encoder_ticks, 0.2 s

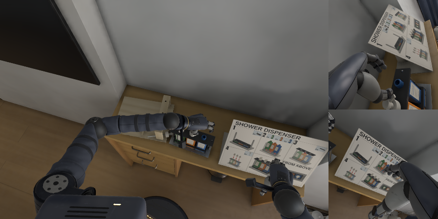R joints 81 91 -87 133 -121 59 -130, 429 -350 1143, 0 0 -100, 100 0 0, 96, tips 15 -12 123, 21 106 124, 4 106 125, -13 107 122, -28 104 102. L joints 54 23 -73 92 46 -41 14, 557 -66 1024, 16 -20 -97, -57 78 -26, 49, tips 14 -16 124, 24 -80 125, 6 -80 125, -10 -41 66, -21 -39 60. Torso joints 863. Base. Camera 157 -108 1995, 40 24 -89, 42 -90 -6
2967,3089,1063,3562,666,2724,573,96,15,-12,123,21,106,124,4,106,125,-13,107,122,-28,104,102,2664,2304,1217,3090,2567,1578,2212,49,14,-16,124,24,-80,125,6,-80,125,-10,-41,66,-21,-39,60,863,0,0,2048

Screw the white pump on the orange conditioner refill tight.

2968,3088,1063,3562,666,2725,574,96,15,-12,123,21,106,124,4,106,125,-13,107,122,-28,104,102,2693,2314,1213,3100,2608,1510,2214,51,16,-14,124,24,-80,125,6,-81,126,-10,-41,66,-21,-39,60,863,0,0,2048
